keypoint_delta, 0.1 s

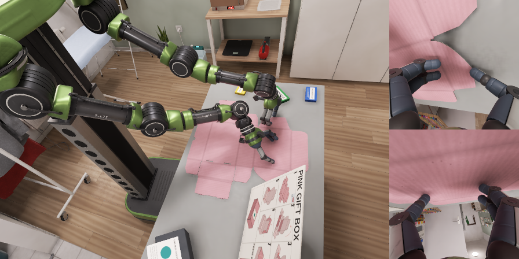R 173 868 524, 67 74 -13, 26 -7 96, 93, tips 0 -56 145, 12 54 146, -12 54 147. L 199 871 683, -1 97 -25, 60 20 77, 49, tips 0 36 130, 12 -30 130, -12 -30 130. Base. Camera 1769, -15 78 61, 98 19 0

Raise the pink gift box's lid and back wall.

R499507500500501504497502496t500503501i500503500m500500500 L501484489488497491510503510t500493499i500500500m500500500 B500500500
